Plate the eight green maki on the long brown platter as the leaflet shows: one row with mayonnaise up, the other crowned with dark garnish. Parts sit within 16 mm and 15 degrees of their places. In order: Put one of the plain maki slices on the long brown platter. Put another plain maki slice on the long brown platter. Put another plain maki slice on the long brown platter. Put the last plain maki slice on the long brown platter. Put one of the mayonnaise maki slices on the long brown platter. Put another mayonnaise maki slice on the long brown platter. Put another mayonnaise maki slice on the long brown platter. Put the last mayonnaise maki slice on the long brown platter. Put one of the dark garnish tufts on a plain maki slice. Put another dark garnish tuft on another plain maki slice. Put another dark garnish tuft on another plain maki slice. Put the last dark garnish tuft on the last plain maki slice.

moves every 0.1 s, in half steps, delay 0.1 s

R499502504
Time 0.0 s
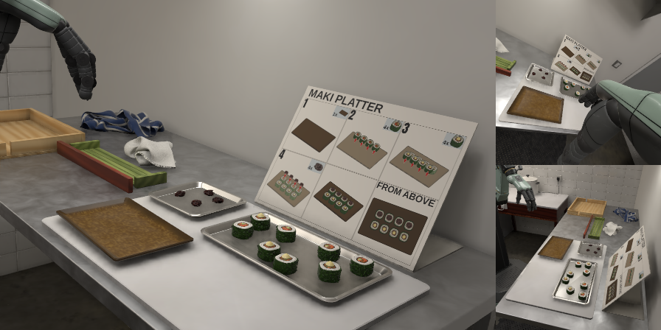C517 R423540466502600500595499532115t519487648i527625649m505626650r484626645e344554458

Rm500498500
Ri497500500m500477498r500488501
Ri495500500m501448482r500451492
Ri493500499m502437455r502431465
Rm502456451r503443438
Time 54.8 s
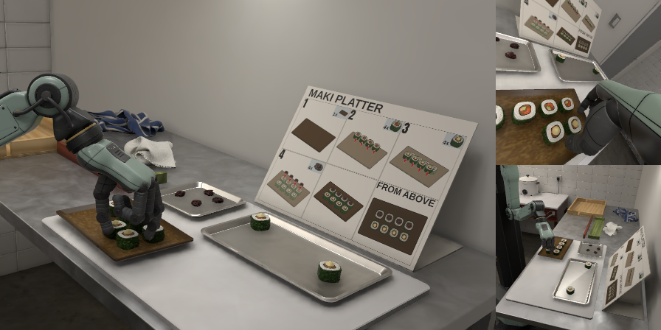C517 R456601485500600500599500489036t519518649i519595650m508552587r487548578e358585474

R594476484500480500500
R607490480500478503500r500500501
R612500478500476500500
R612504478500474500500
R609506478500476500500
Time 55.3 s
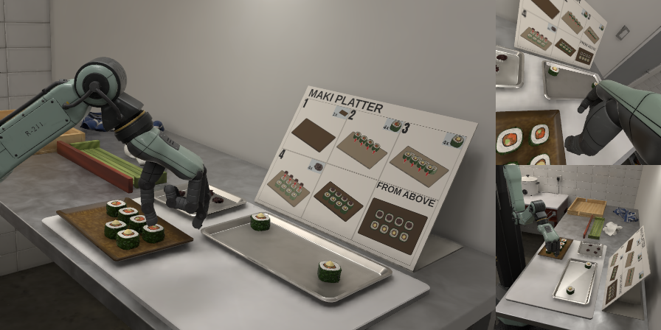C517 R481596480499600500600501510037t519517649i519595650m508552589r487548580e387583475

R612506478501476498500
R614506478500476497500
R614504478500476497500
R613504479501476498500
R610506480503478497500
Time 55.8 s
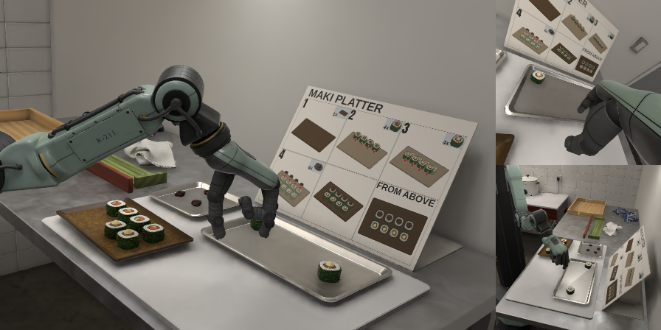C517 R511596474499600499594502533037t519517649i519595650m508552589r487548580e415573470

R607506480503478497500
R602508480500480497500
R596512481500482497500
R582530485502484501500
R563552490503486505500
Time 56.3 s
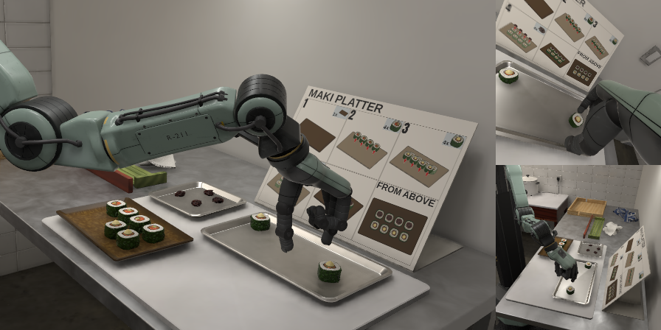C517 R537595468500600500586500551037t519517649i519595650m508552589r487548580e439555464

R535554495
R510548498502498507500
R496546502
hold
hold
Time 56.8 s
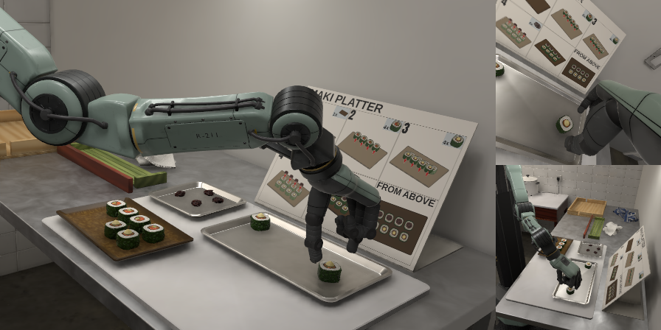C517 R543598467500600500583500556037t519517649i519595650m508552589r487548580e443550462

hold
hold
R499534502
hold
hold
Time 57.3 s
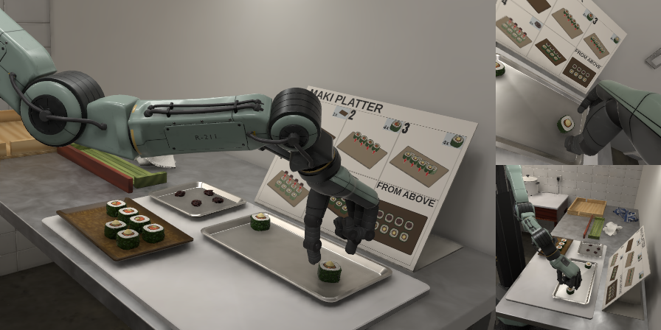C517 R542599467500600500583500556037t519517649i519595650m508552589r487548580e443550463

hold
R502548510t500503500i500496500
R502566517501500508500t500505500i500494500
R499574514i500494500
R496574507t500504500i500494500
